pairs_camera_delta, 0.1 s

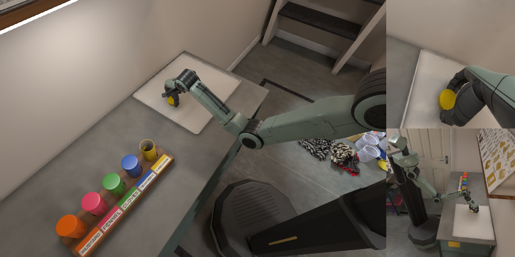R -103 -152 1058, -4 55 83, -42 -77 49, 55, tips 19 18 149, 31 91 150, 8 92 150, -13 49 79. Base. Camera 822, 4 -56 -83

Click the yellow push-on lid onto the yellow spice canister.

position x=+1 y=+0 z=-1 grip=-18 thumb thumb_x=+4 thumb_y=+46 thumb_z=-14 index index_x=-2 index_y=-22 index_z=-5 middle middle_x=-1 middle_y=-22 middle_z=-7 ring ring_x=+0 ring_y=+0 ring_z=-4 | base forward=+0 left=+0 turn_left=+0.0
